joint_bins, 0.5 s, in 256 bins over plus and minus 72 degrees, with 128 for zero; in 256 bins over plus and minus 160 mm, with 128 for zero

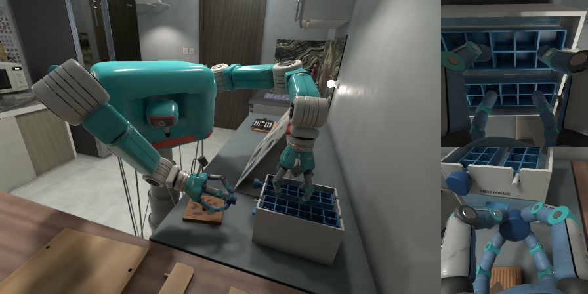R joints 101 24 -129 115 -26 -61 -79, 453 32 104, 63 72 -31, 36 -61 -71, 27, tips 0 -18 121, 19 0 121, 0 22 122, -21 0 122. L joints 96 35 -90 64 -75 81 -55, 570 149 159, -1 0 -100, -18 -98 1, 67, tips 0 40 123, 40 0 123, 0 -40 123, -40 0 123. Torso joints 453. Base. Camera 856 -293 504, -74 53 -42, 57 82 4

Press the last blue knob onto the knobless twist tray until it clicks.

116 113 135 117 137 97 117 25 128 126 129 130 128 130 127 130 130 127 128 130 128 128 128 128 128 128 128 137 128 128 128 128 128 128 128 128 128 128 128 128 128 128 128 128
